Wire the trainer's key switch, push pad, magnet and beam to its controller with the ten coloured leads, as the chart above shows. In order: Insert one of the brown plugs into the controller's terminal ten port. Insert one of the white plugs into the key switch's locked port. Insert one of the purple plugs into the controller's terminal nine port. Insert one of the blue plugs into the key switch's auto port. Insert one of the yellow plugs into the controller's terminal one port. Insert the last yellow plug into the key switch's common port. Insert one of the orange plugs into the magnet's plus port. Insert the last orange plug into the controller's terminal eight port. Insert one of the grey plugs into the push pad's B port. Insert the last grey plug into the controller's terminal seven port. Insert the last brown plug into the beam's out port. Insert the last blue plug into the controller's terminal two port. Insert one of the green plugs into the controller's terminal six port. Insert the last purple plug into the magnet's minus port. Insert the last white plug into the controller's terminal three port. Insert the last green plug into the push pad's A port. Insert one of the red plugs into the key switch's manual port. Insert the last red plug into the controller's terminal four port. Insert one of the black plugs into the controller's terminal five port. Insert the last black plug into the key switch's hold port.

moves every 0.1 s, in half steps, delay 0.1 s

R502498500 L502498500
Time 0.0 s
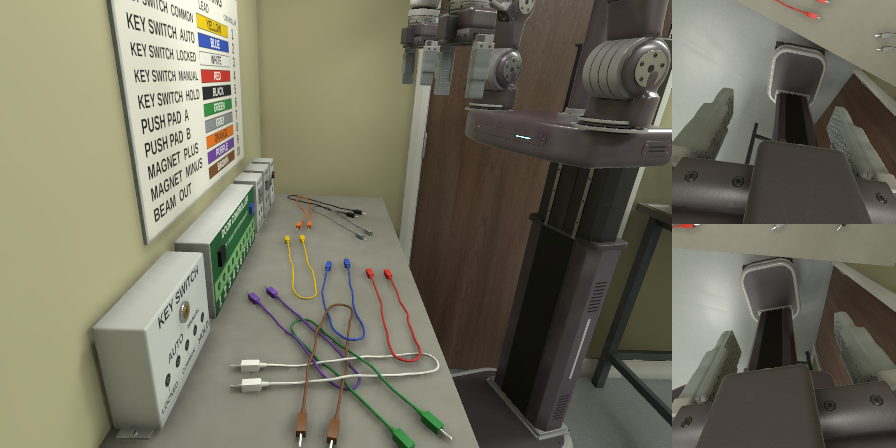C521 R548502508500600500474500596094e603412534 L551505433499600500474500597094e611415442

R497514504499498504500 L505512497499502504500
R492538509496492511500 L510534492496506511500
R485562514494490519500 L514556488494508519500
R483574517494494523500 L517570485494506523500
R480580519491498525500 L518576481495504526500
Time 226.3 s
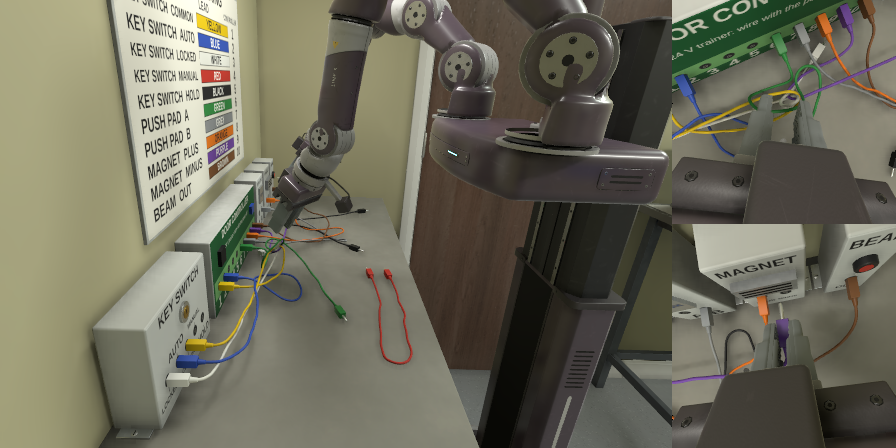C521 R463574546441581501501500600011e518464527 L469574437458584535565501576024e512459409

L493500434504566502500
L493500436506566502497
L495500438506562500500
L500502442504554500500
L503502462502534500500
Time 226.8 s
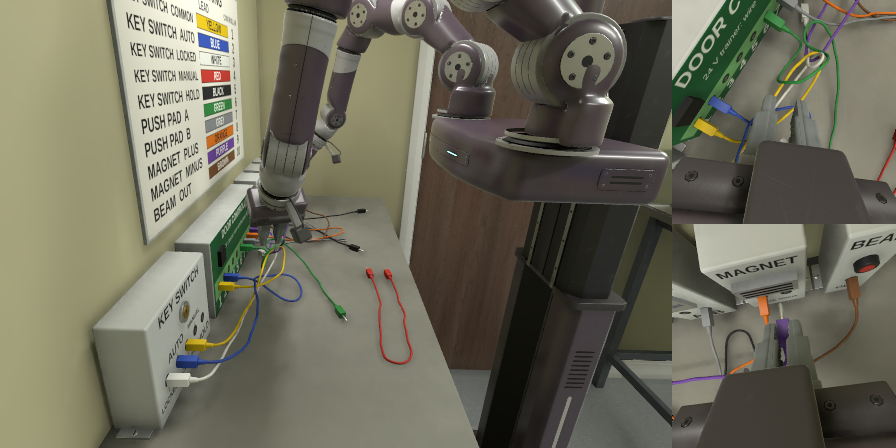C521 R463574546441581501501500600011e518464527 L467574422481582553594500534018e502462391

hold
hold
hold
hold
hold
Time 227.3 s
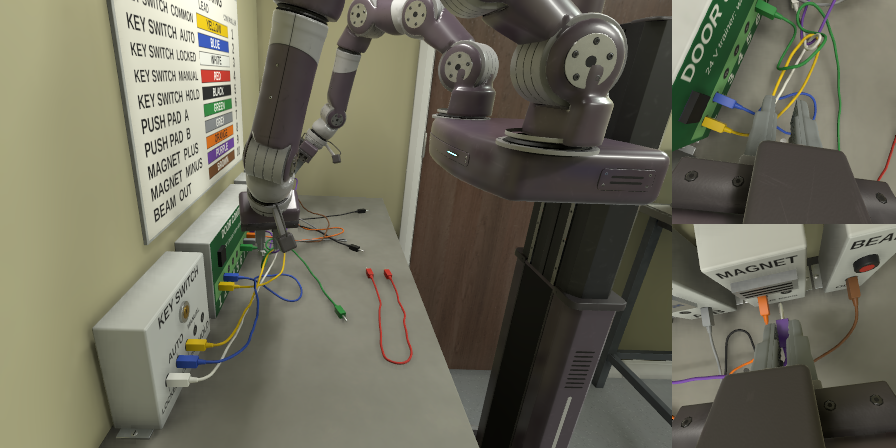C521 R463574546441581501501500600011e518464527 L467575419486582555597500524018e501463386

L504508526500510500500
L506518552500522502500
L507528564500524502500
L506536558500520500500
L507544544500516500500
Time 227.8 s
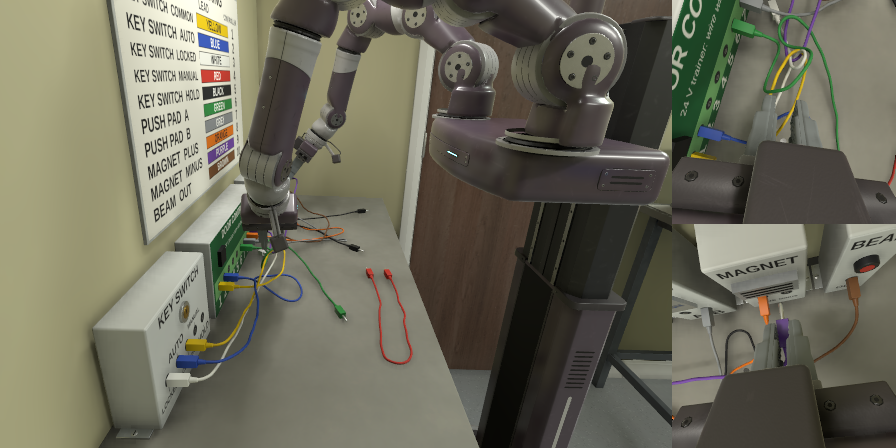C521 R463574546441581501501500600011e518464527 L468579429494582557599500511018e499468392

L506546528
L503540512502504502500
L500530502
L496518498
L490508497
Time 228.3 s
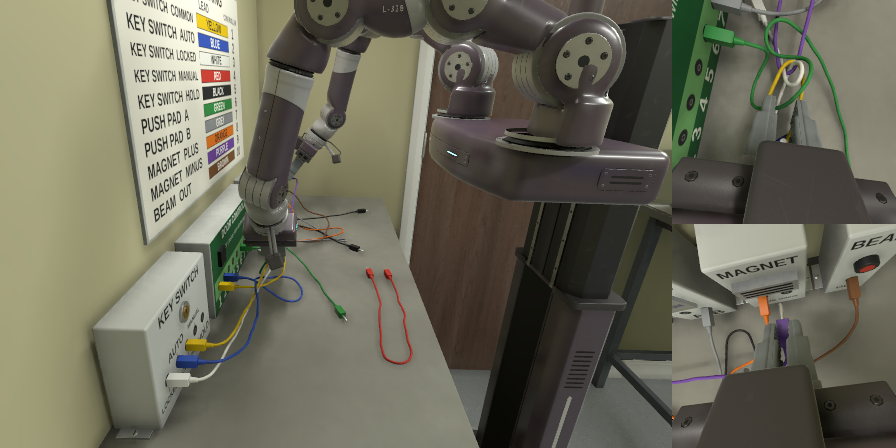C521 R463574546441581501501500600011e518464527 L468590435497582557600500504018e496479397

L486502497
L488502499
L494508498
L500514498
L502514498
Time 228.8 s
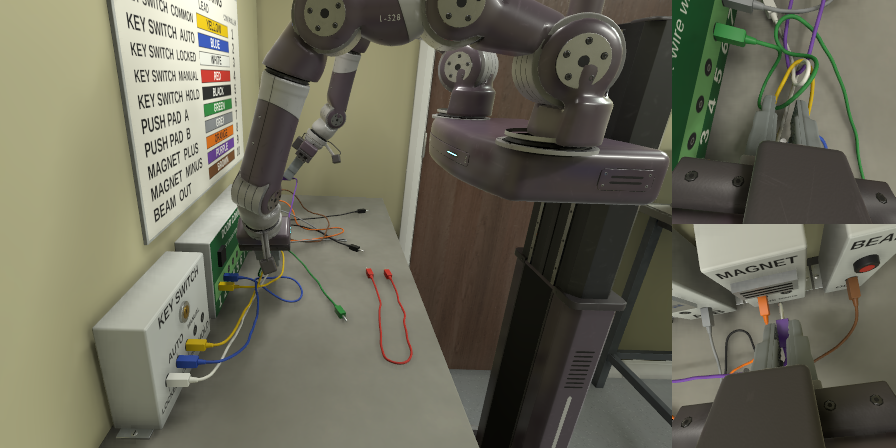C521 R463574546441581501501500600011e518464527 L465592435497582557600500505018e495482397

L502512498
L502508498
hold
hold
L502498500500500500482
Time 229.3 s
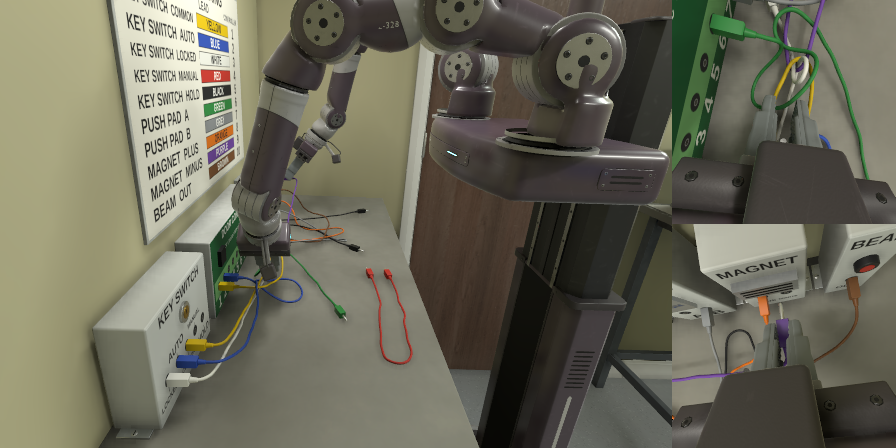C521 R463574546441581501501500600011e518464527 L465594435497582557600500505018e495484397

hold
hold
hold
hold
hold
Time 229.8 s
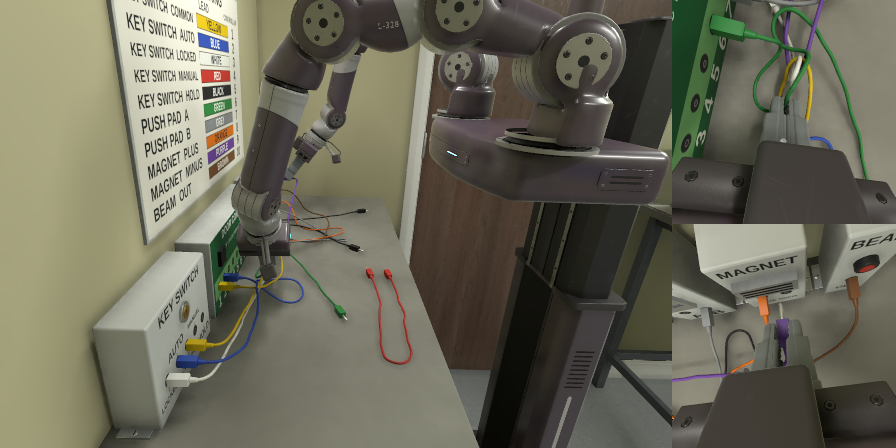C521 R463574546441581501501500600011e518464527 L465594435497582557600500505003e495484397

L502498496
L503498492
L503496488
L503496486
L503498486
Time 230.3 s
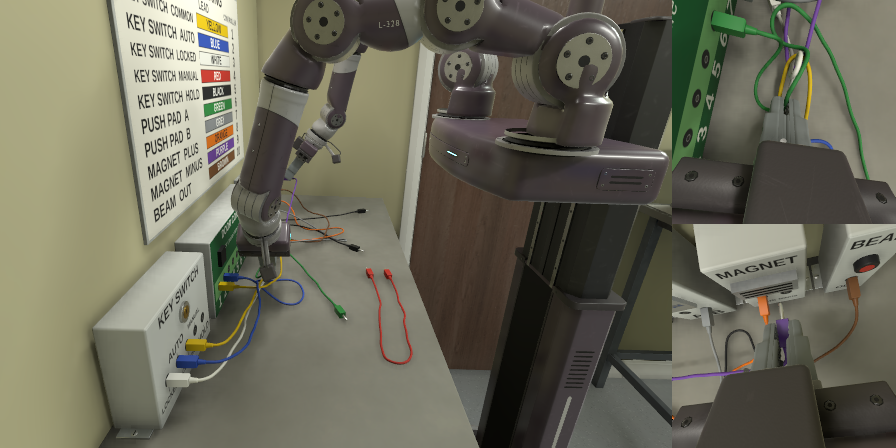C521 R463574546441581501501500600011e518464527 L465594433497582558600500505003e495484396

L505498486
L505496486
L505496484
L505496484
L505496484
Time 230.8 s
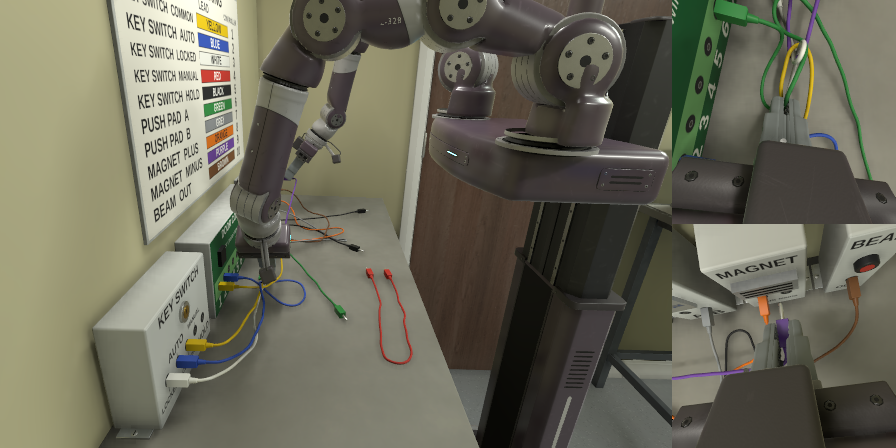C521 R463574546441581501501500600011e518464527 L465593430497582558600500505003e495483394

L505496486
L505494486
L505494486
L505494484
L505494484
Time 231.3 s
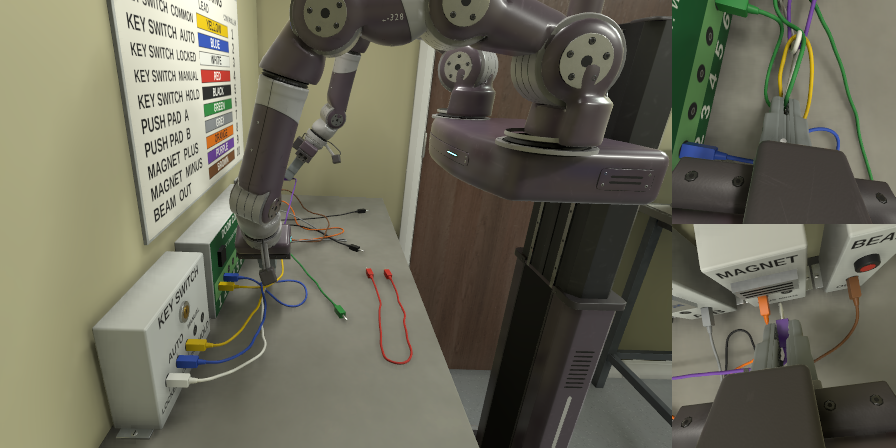C521 R463574546441581501501500600011e518464527 L466593428497582558600500505003e495482392

L505494484
R502496498 L502500500500500500500
hold
L502500500
hold
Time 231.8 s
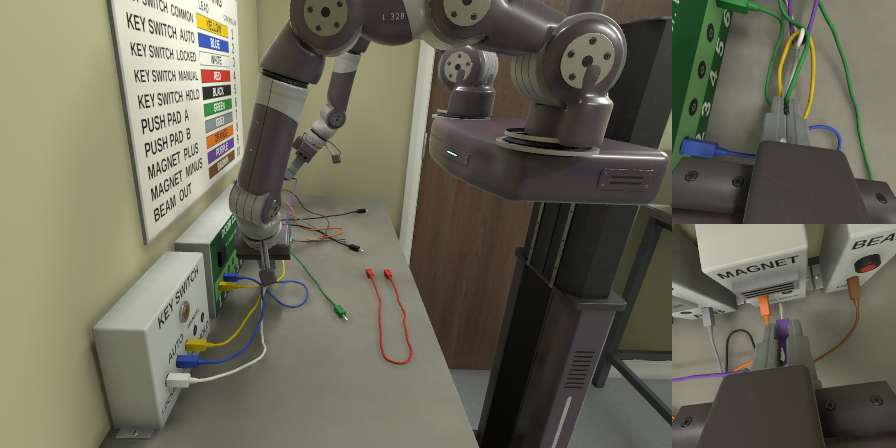C521 R463574546441581501501500600011e518464527 L466592427497581558600500505003e495482391

hold
hold
L504498498498498500500
L504494498498494500500
L504490498498490500500
